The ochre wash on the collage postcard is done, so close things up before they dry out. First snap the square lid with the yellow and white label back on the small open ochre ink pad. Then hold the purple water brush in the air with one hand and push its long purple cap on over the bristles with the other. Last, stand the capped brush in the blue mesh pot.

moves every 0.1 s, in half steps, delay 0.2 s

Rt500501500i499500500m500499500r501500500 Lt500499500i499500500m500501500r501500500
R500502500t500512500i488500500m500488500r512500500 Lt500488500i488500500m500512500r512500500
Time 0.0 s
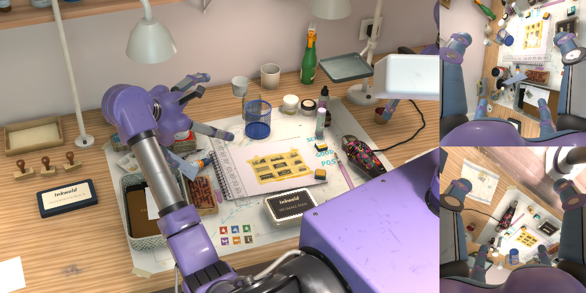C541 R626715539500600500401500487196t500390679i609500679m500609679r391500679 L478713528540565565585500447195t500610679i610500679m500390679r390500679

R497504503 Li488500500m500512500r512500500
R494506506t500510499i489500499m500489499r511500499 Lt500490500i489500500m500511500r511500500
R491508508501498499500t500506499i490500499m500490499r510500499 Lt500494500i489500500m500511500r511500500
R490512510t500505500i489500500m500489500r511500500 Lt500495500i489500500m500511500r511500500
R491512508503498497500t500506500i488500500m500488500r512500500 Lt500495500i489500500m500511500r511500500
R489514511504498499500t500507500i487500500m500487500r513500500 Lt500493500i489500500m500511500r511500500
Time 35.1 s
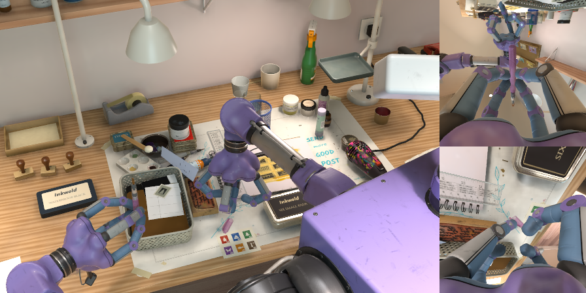C541 R503780521494597477476476406015t500500679i534500632m500534632r466500632 L448741480569500572449571549015t500519676i516497676m502484677r483502677

R500476500 Lt502481487
Lt502481487
R500500500 Lt502481488
Lt502481488
Lt502481488
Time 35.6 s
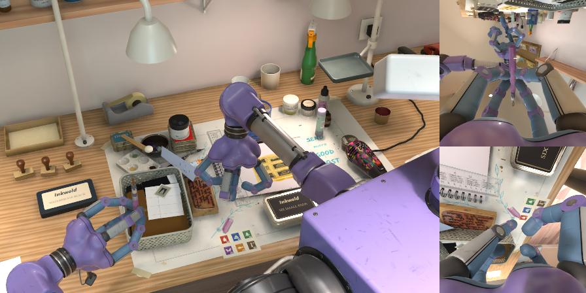C541 R504770521494597477476476406014t500500679i534500632m500534632r466500632 L448741480569500572449571549015t500519676i516497676m502484677r483502677

Rt500494502i501500504m500501504r499500504 Lt502481488
Rt500468510i512500525m500512525r488500525 Lt502481488
Rt500429511i540500544m500540544r460500544 Lt502481487
Rt500415502i560500540m500560540r440500540 Lt502481487
Rt500425489i556500520m500557520r444500520 Lt502480487
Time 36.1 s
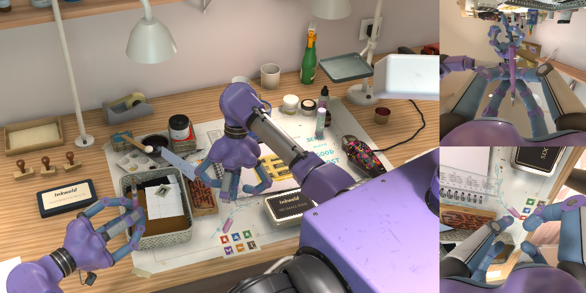C541 R504770521494597477476476406041t500480686i540500649m500540649r460500649 L448741480569500572449571549015t500519676i516497676m502484677r483502677

Lt502481488
Ri519500498m500518498r481499498 Lt502481488
Lt502481488
Rt500498500m500505499 Lt502481488
Rt500498500 Lt502480487
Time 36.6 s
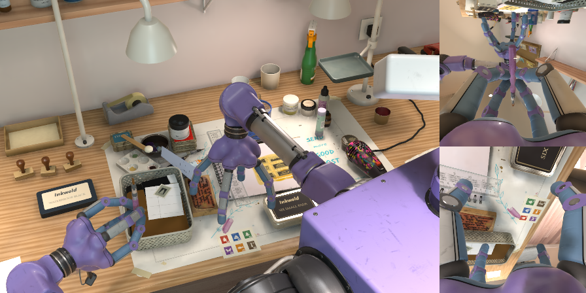C541 R504770521494597477476476406196t500391679i607500679m500606680r393500679 L448741480569500572449571549015t500519676i516497676m502484677r483502677

Rt500501500 Lt502480487
Rt500514500i488500500m500488500r512500500 Lt502480487
R499500499499498501500t500513500m500488500 Lt502481487
Rt500510500i489500500m500489500r511500500 Lt502481487
R500500500499498501500t500506500i489500500m500490500r511500500 Lt502480488
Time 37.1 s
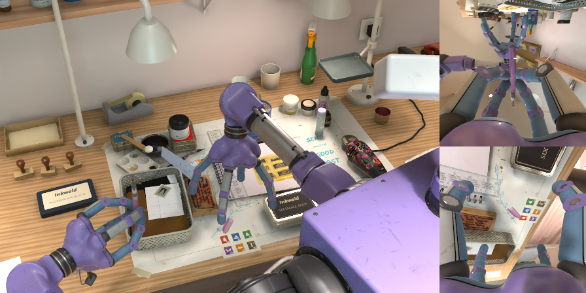C541 R504770521494597477476476406193t500394679i607500679m500606679r393500679 L448741480569500572449571549015t500519676i516497676m502484677r483502677

R501500499501496501500t500505500i489500500m500489500r511500500 Lt502481488
R500502497501496501500t500505500i489500500m500489500r511500500 Lt502481488
R499502496499496501500t500506500i489500500m500490500r511500500 Lt502480487
R499504499499496501500t500508500i489500500m500489500r511500500 Lt502480487
R499502499500494503500t500508500i489500500m500489500r511500500 Lt502480487
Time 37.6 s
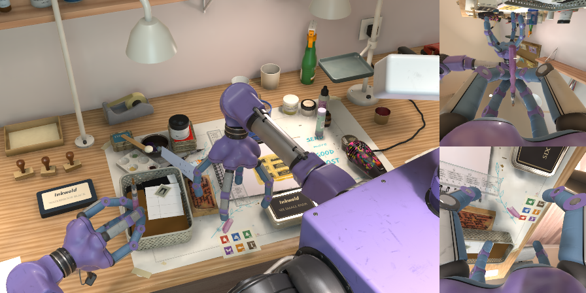C541 R503770520494597476480476405157t500409679i586500679m500586679r414500679 L448741480569500572449571549015t500519676i516498676m502484677r483502677

R499502496500494503500t500509500i489500500m500489500r511500500 Lt502480487
R499502496500494503500t500509500i488500500m500489500r512500500 Lt502480487
R499504496500492503500t500509500i488500500m500488500r512500500 Lt502480487
R499504496499492504500t500509500i488500500m500488500r512500500 Lt502480487
R500504494499492504500t500509500i488500500m500488500r512500500 Lt502480487
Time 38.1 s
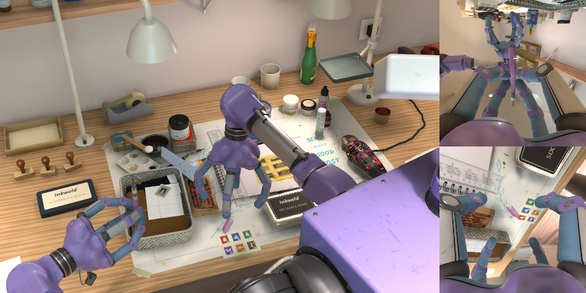C541 R503771519493597476485475404127t500423679i568500679m500569679r432500679 L448741480569500572449571549015t500519676i516497676m502484677r483502677

R500502494499492504500t500511500i488500500m500487500r512500500 Lt502480487
R499502496499490504500t500512500i487500500m500487500r513500500 Lt502480487
R499504496500490503500t500512500i487500500m500487500r513500500 Lt502480487
R499504496500490503500t500513500i487500500m500487500r513500500 Lt502480487
R497504494499490504500t500513500i487500500m500487500r513500500 Lt502480487
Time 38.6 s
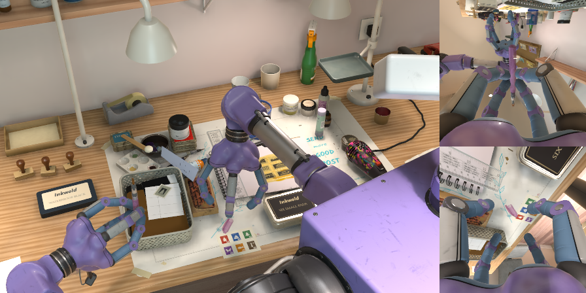C541 R503772518491596474495473404091t500439679i550500679m500550679r450500679 L448741480569500572449571549015t500519676i516497676m502484677r483502677

R499504496499492504500t500513499i487500499m500486499r513500499 Lt502480487
R499504496499492504500t500513499i487500499m500486499r513500499 Lt502480487
R497502494499490504500t500513500i494500500m500494500r506500500 Lt502480487
R497504494499490504500t500511500i495500500m500495500r505500500 Lt502480487
R499504493500490506500t500512500i496500500m500496500r504500500 Lt502480487
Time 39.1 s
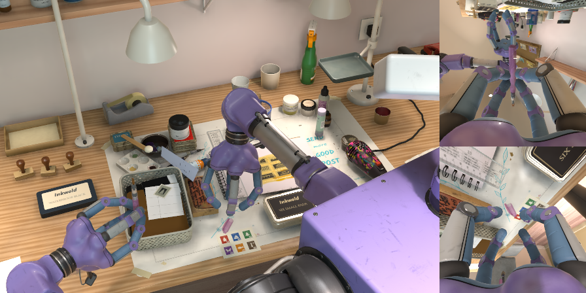C541 R502773516490595472504472404051t500460679i531500679m500530679r469500679 L448741480569500572449571549015t500519676i516497676m502484677r483502677

R500504494500490506500t500501499i495500498m500494498r505500498 Lt502480487
R499504496499490504500t500503498i490500496m500490496r511500496 Lt502480487
R499504496500490503500t500501499i499500499m500498499r501500499 Lt502480487
R497504494500490503500t500506499i496500499m500496499r504500499 Lt502480487
R499504493499490504500t500508498i494500497m500493497r506500497 L500500500t502480487
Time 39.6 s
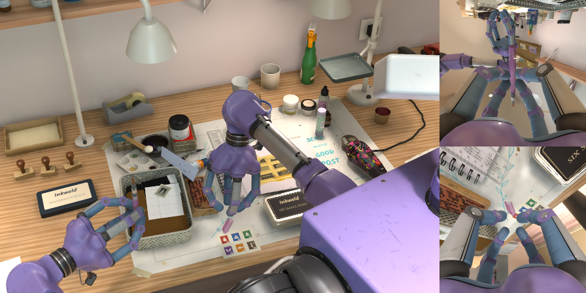C541 R502774515489595470514472405032t500471677i522500677m500522677r478500677 L448741480569500572449571549015t500519676i516497676m502484677r483502677

R497504494499490504500t500508497i491500495m500491495r509500495 Lt502480487
R499504496499490504500t500499502i505500503m500506503r495500503 Lt502480487
R497504494499490504500t500496502i504500503m500505503r496500503 Lt502480487
R500504494500492506500t500494503i508500504m500509504r492500504 Lt502480487
R499504493500492506500t500498501i504500502m500505502r495500502 Lt502480487
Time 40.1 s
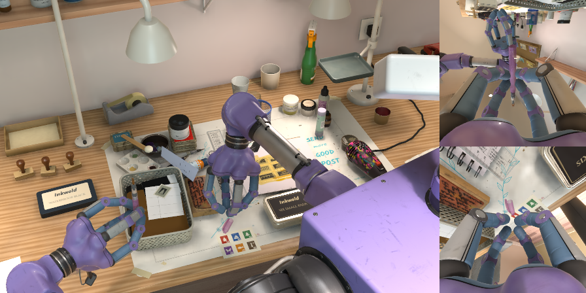C541 R501775513489594468524472407023t500477677i520500676m500519676r480500676 L448741480569500572449571549015t500519676i516497676m502484677r483502677

R497504494499490504500 Lt502480487
R497502497499490504500 Lt502480487
R499502496500490503500 Lt502480487
R500504494500490503500 Lt502480487
R497504494499490504500 Lt502480487
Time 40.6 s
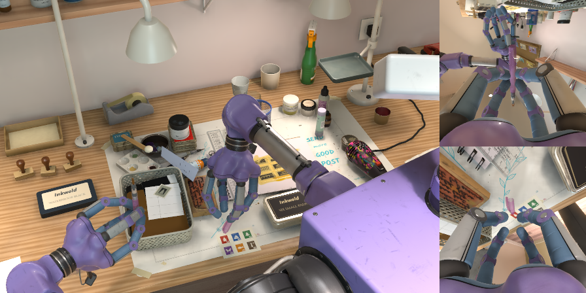C541 R501776512487593466533472410032t500474679i525500679m500525679r474500679 L448741480569500572449571549015t500519676i516497676m502484677r483502677

R499504496499490504500 Lt502480487
R499504496499490504500 Lt502480487
R497504494499492504500 Lt502480487
R497504494500492506500 Lt502480487
R500504494500492503500 Lt502480487
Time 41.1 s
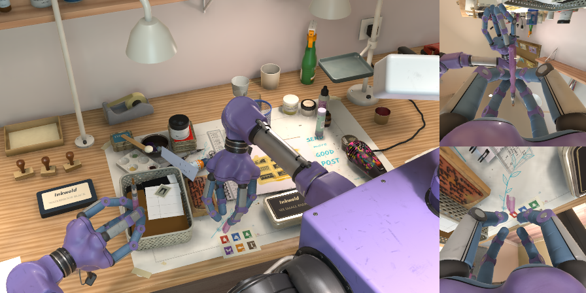C541 R500777510487593464543473414032t500474679i525500679m500526679r474500679 L448741480569500572449571549015t500519676i516497676m502484677r483502677

R499502496500492503500 Lt502480487
R497502497500492503500 Lt502480487
R499502496500492503500 Lt502480487
R500502497500494503500 Lt502480487
R500502497500496503500 Lt502480487
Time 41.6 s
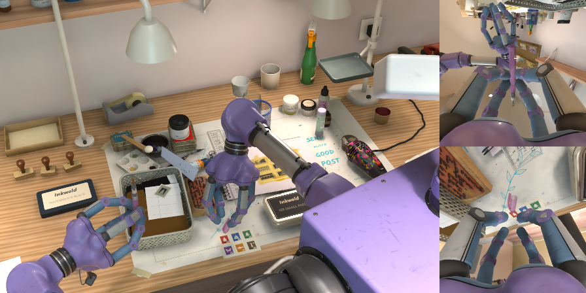C541 R500778509487592463550474418032t500474679i525500679m500526679r474500679 L448741480569500572449571549015t500519676i516497676m502484677r483502677

R500502497499496501500 Lt502480487
R499502499499496501500 Lt502480487
R499502499499496501500 Lt502480487
Lt502480487
R500500500501498501500 Lt502480487
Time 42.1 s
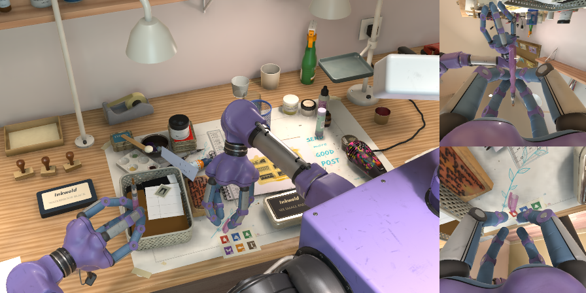C541 R500778508487592462554474420032t500474679i525500679m500526679r474500679 L448741480569500572449571549015t500519676i516497676m502484677r483502677

R500500500501498501500 Lt502480487
R500500497499498501500 Lt502480487
Lt502480487
Lt502480487
Lt502480487
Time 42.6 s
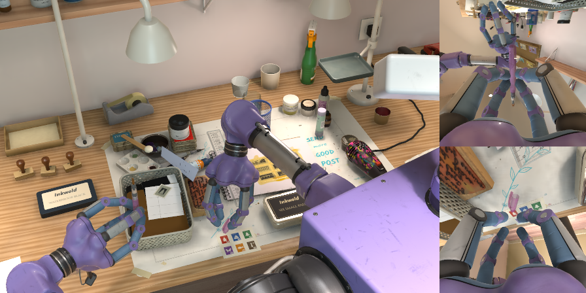C541 R500778508487591461556475421032t500474679i525500679m500526679r474500679 L448741480569500572449571549015t500519676i516497676m502484677r483502677

Lt502480487
Lt502480487
R500506500 Lt502480487
R500518500 Lt502480487
R500528500 Lt502480487
R500530500 Lt502480487
R500526500 Lt502480487
R500522500 Lt502480487
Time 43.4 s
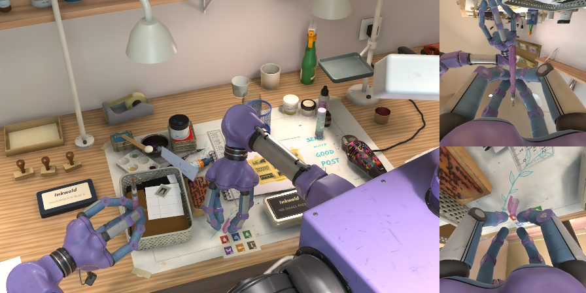C541 R500782508487591461556474421032t500474679i525500679m500526679r474500679 L448741480569500572449571549015t500519676i516497676m502484677r483502677

R500514500t500504500i495500500m500495500r505500500 Lt502480487
R500506500 Lt502480487
R501506499t500504500i495499500m500494500r505500500 Lt502480487
Rt500499501i500499500m500494500r506500500 Lt502480487
Rm500494500r505500500 Lt502480487
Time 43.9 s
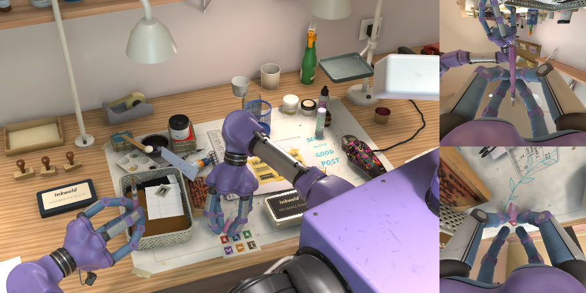C541 R500786508487591461556475421025t500477679i521501679m500522679r478500679 L448741480569500572449571549015t500519676i516497676m502484677r483502677

Rm500494500r506500500 Lt502480487
R501506499t500498500m500494499r506500499 Lt502480487
Rm500494499r506500499 Lt502480487
Rm500494499r506500499 Lt502480487
Rm500495500r505500500 Lt502480487
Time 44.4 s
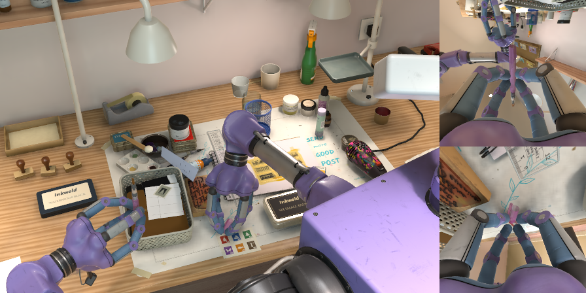C541 R500786508486591461556475421016t500478678i521501679m500513679r486500679 L448741480569500572449571549015t500519676i516497676m502484677r483502677

Rm500494500r505501500 Lt502480487
R501498499i500499500m499498499r502501499 Lt502480487
R501486499t500502500i495499498m499494496r506501496 Lt502480487
R503466500t500505498i492499496m499492494r508501494 Lt502480487
R506446503499502501500m499491495r508502495 Lt502480487
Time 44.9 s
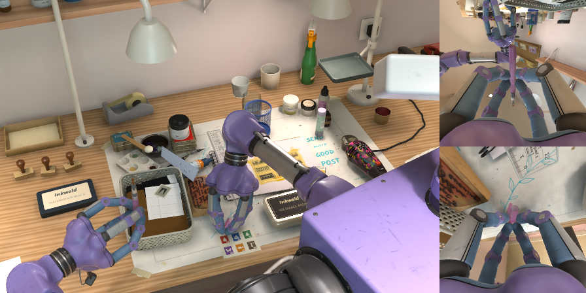C541 R500786508487591461556475421014t500476678i521501679m501510680r489498680 L448741480569500572449571549015t500519676i516497676m502484677r483502677

R504432501493502507500m498493496 Lt502480487
R501426499484504515500t500504498i494499497m497493496r507503496 Lt502480487
R499424496477506522500t500505498i493499497m497491495r508503496 L504500501t502480487
R496426493474508525500 L514500506501500499500t502480487
R494426491473508526500t500504498m497492496 L525500509503500497500t502480487
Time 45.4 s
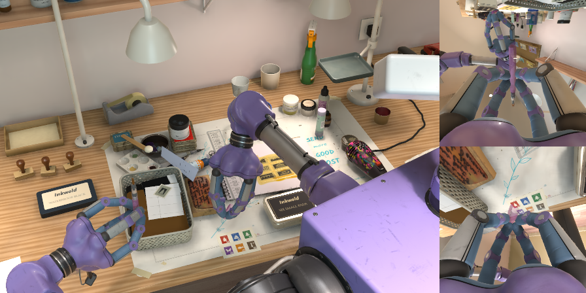C541 R500769508478587456556474421009t500478678i518502677m503507678r492497678 L448741480569500572449571549015t500519676i516497676m502484677r483502677

R496428490473508526500 L531500512504500496500t502480487
R496428490470508526500 L539500515504500493500t502480487
R494428491469508525500 L546500516504498493500t502480487
R494428491469508522500 L555502519504498493500t502480487
R494428491467508521500 L560502522506500492500t502480487
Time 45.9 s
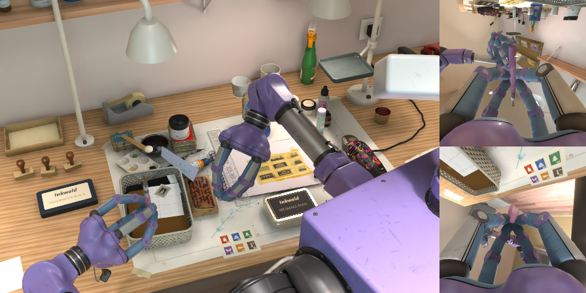C541 R498749505456567440557468424009t500479678i518502677m503507678r492497678 L456741483569495572452571551015t500519676i516497676m502484677r483502677

R493430490464510518500 L566502525507500490500t502480487
R494432491463510516500 L569500525507500490500t502480487
R494432491463508514500 L570500524509500492500t502480487
R493434490463508511500 L568500524509500492500t502480487
R493436490462508509500 L568502524506500492500t502480487
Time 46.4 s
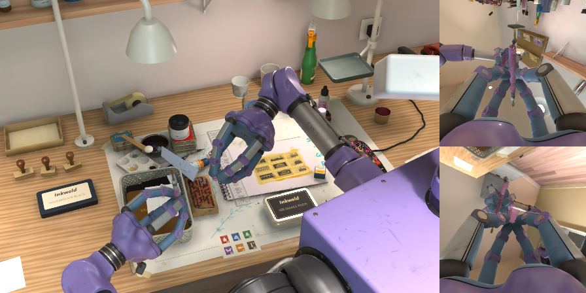C541 R496730502442538428557455431009t500479678i518502677m503507678r492497678 L473741489568485572457572555015t500519676i516497676m502484677r483502677

R494438491463508508500 L566502525506500492500t502480487
R494442491462508507500 L560500522506500492500t502480487
R493442490462508507500 L553500518506500492500t502480487
R493442490463506505500 L545500515504500493500t502480487
R494442491463506505500 L537502515504500496500t502480487
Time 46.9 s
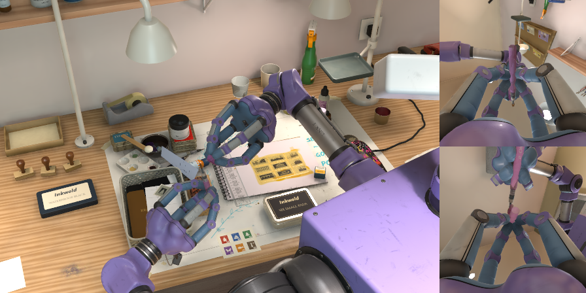C541 R494712499435509425555437445009t500479678i518502677m503507678r492497678 L491741496566475571463571560015t500519676i516497676m502484677r483502677

R497454491466506505500 L528500512503500497500t502480487
R500474494474506505500 L521500507t502480487
R501496499483504503500 L515500504501500499500t502480487
R504512501t500503499i493498497 Lt502480487
R504518501 Lt502480487
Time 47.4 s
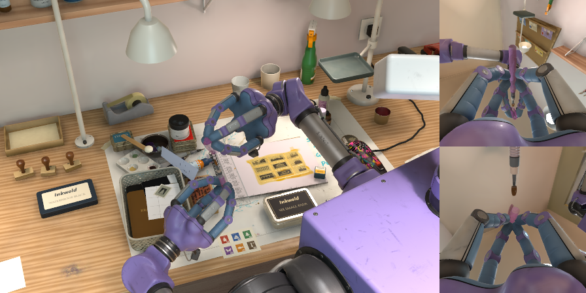C541 R493700497431486429555426461009t500479678i518502677m503507678r492497678 L499741499565471570465571562015t500519676i516497676m502484677r483502677

R503512500 Lt502480487
Rt500503499i495498498m497494497r506504497 Lt502480487
Rt500502499i496498498m497495497r505504498 Lt502480487
Lt502480487
R500502500500500503500 Lt502480487
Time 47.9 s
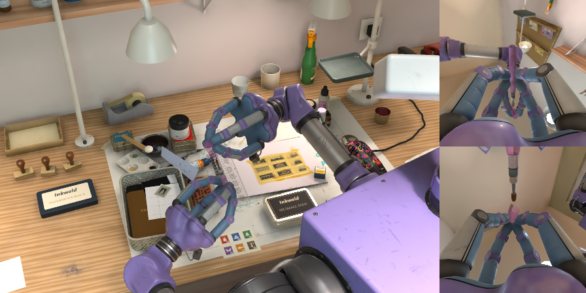C541 R494702497431484430555425463009t500479678i518501678m502507678r492497678 L499741499565470570465570562015t500519676i516497676m502484677r483502677

R503504500501502507500 Lt502480487
R504508499503504514500 Lt502480487
R506512497504504521500 Lt502480487
R506514500504504521500t500503499m498494497r506503497 Lt502480487
R506512500504504518500t500504498i494499497m498492496r507503496 Lt502480487
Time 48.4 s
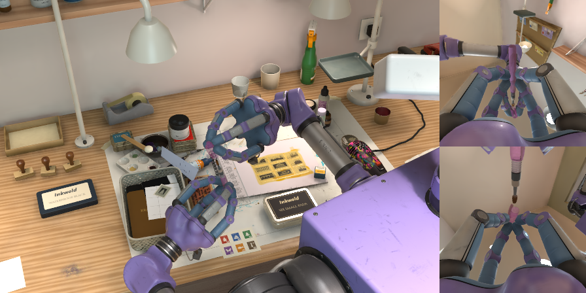C541 R495703497431481431559429461010t500478678i518501678m502508678r491497679 L499741499565470570465570562015t500519676i516497676m502484677r483502677

R506512500503504514500t500503498i495499498m498494497r506503497 Lt502480487
R506518500501502507500 Lt502480487
R506520503t500502499i496498498r505503497 Lt502480487
R506520503 Lt502480487
R503520503 Lt502480487
